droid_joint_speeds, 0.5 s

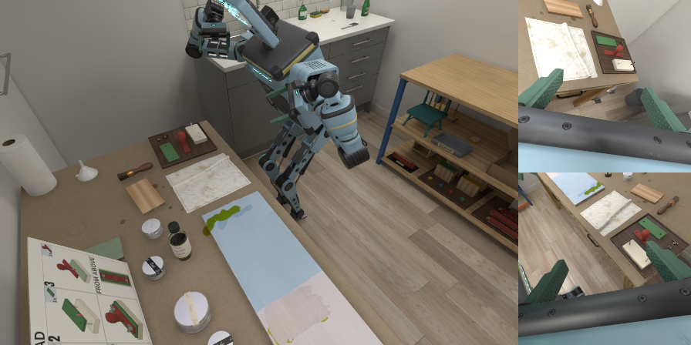R joints 114 47 -24 137 -74 89 31, 338 -129 359, 41 70 -58, 88 -47 5, 110. L joints 33 60 59 137 -67 92 30, 331 353 291, 66 -58 -48, -44 -81 38, 110. Torso joints 382. Base. Camera 829 1152 845, -35 -65 -68, -86 50 -4

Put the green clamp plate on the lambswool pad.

[0.00, 0.00, 0.00, 0.00, 0.00, 0.00, 0.00, 0.00, 0.00, 0.00, 0.00, 0.00, 0.00, 0.00, 0.00, 0.00, 0.000, 0.015, -0.047, 0.017]
